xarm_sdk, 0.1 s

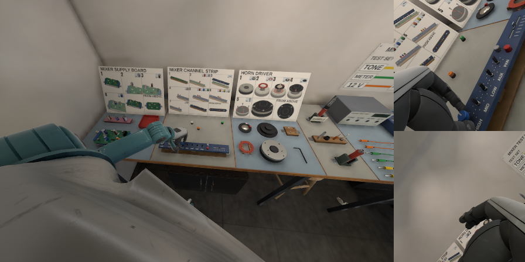R 438 -300 448, 0 100 10, 100 0 2, 96, tips 15 -12 123, 21 106 124, 4 106 125. L 379 338 62, 3 1 -100, -100 -3 -3, 7, tips 15 -32 124, 16 -64 125, 7 -45 64. Base. Head 35 50. Camera 97 44 640, 53 37 -77, 57 -82 0
right.set_servo_cartesian([438.3, -299.8, 448.5, 13.4, -84.1, -103.4])
right.set_gripper_position(850)
right.move_thumb(15.0, -12.0, 123.1)
right.move_index(21.2, 105.6, 124.3)
right.move_middle(4.0, 106.3, 125.3)
left.set_servo_cartesian([379.4, 338.2, 61.7, -178.3, 0.5, -88.3])
left.set_gripper_position(64)
left.move_thumb(14.8, -32.0, 123.8)
left.move_index(15.6, -63.5, 125.0)
left.move_middle(6.9, -45.1, 63.7)
base.move(0.0, 0.0, 0.0)
head.move(35.0, 50.0)

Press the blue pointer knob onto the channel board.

left.set_servo_cartesian([379.3, 338.2, 66.7, -178.6, 0.5, -88.3])
left.set_gripper_position(85)
left.move_thumb(15.4, -29.3, 123.8)
left.move_index(15.5, -64.0, 125.0)
left.move_middle(6.9, -45.1, 68.3)
head.move(35.1, 50.0)
